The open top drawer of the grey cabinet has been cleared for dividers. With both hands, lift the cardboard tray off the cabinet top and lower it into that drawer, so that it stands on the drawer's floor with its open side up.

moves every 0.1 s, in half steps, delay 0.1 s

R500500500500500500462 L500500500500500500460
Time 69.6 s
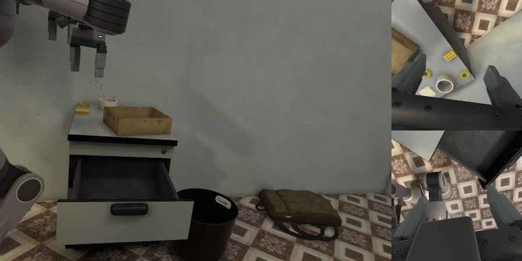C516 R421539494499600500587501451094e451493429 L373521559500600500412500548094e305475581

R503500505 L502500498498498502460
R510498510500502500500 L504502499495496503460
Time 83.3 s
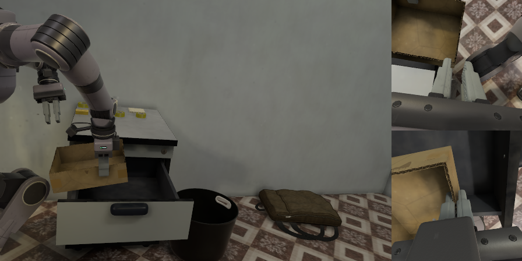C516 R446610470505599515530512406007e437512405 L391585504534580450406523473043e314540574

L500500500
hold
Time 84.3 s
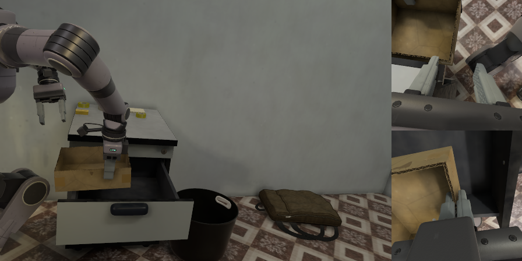C516 R451613471490599504529506405007e444518412 L391585504534580450406523473057e314540574

R526532501483502525500
R528536501486500528500
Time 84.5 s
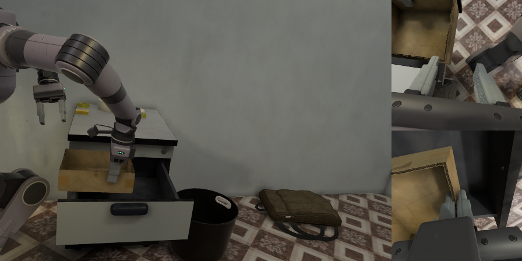C516 R453617471481598496528502404007e447522418 L391585504534580450406523473057e314540574

R527538499488500528500
R524540501491500527500
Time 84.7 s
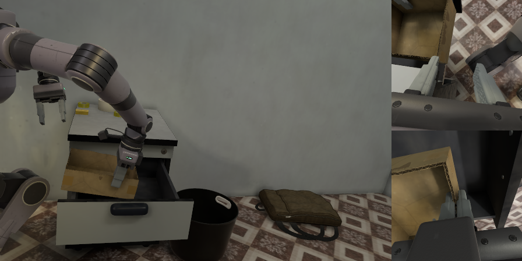C516 R456621471470595492528500404007e450526424 L391585504534580450407523473057e314540574

R524542503493500527500
R520542504493500525500
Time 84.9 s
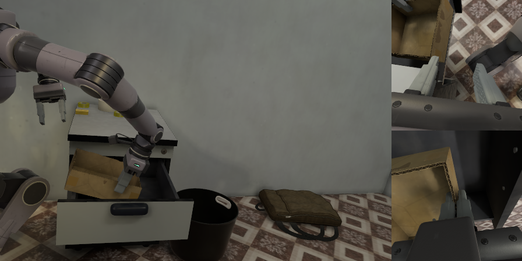C516 R459625471460591489528500404007e452532430 L391585504534580450407523473057e314540574

R516538503494500519500
R512528502495500513500
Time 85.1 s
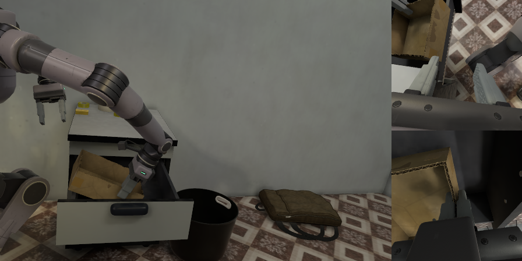C516 R460630472451586486528501404007e453537436 L391585504534580450407523473057e314540574

R508518502496500507500
R506514501499500504500
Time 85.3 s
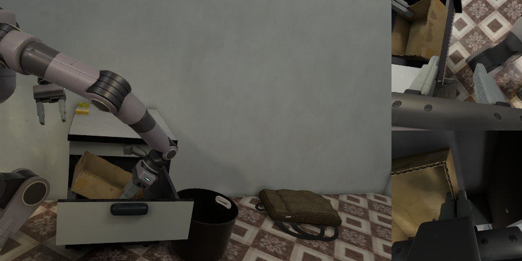C516 R461632472446583485528500404007e453539439 L391584504534580450407523473057e314540574

R504516501500500500500
hold
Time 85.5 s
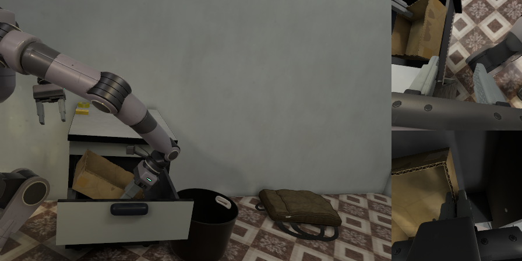C516 R461631472444582485527501404007e453540440 L391585504534580450407523473057e314540574

hold
hold
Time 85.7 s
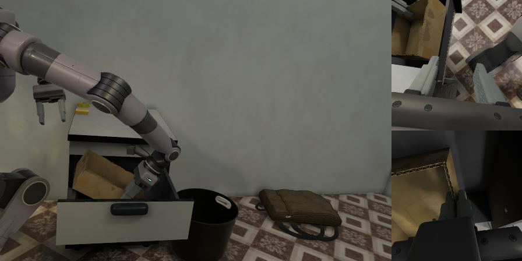C516 R461632472445582485528501404007e453540440 L391585504534580450407523473057e314540574

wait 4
R502506500500500500500
R502508500500500498500
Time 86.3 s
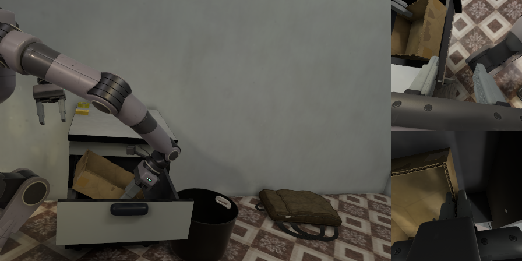C516 R461632472445582485528501404007e453540440 L391585504534580450407523473057e314540574

hold
hold
